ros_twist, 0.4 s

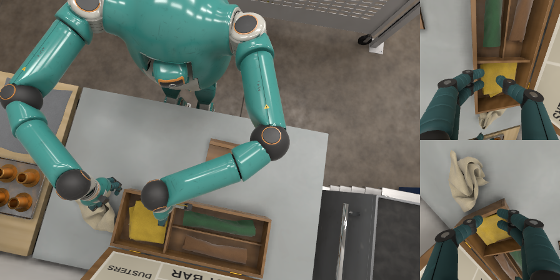R 579 -111 1006, 18 -1 -98, -88 44 -16, 24, tips 0 -21 146, 12 20 147, -12 20 146. L 582 89 1007, 25 0 -97, 97 -1 25, 20, tips 0 19 145, 12 -18 147, -12 -18 147. Base. Camera 462 205 1804, -16 -3 -99, -20 98 0

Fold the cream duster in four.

right_twist: {linear: {x: -0.005, y: -0.035, z: -0.002}, angular: {x: 0.11, y: 0.03, z: -0.63}}
right_gripper: {position: 0.025}
right_thumb: {thumb_x: 0.000, thumb_y: 0.000, thumb_z: 0.000}
right_index: {index_x: 0.000, index_y: 0.000, index_z: 0.000}
right_middle: {middle_x: 0.000, middle_y: 0.000, middle_z: 0.000}
left_twist: {linear: {x: 0.000, y: 0.000, z: 0.000}, angular: {x: 0.00, y: 0.00, z: 0.00}}
left_gripper: {position: 0.020}
left_thumb: {thumb_x: 0.000, thumb_y: 0.000, thumb_z: 0.000}
left_index: {index_x: 0.000, index_y: 0.000, index_z: 0.000}
left_middle: {middle_x: 0.000, middle_y: 0.000, middle_z: 0.000}
cmd_vel: {linear: {x: 0.000, y: 0.000}, angular: {z: 0.000}}
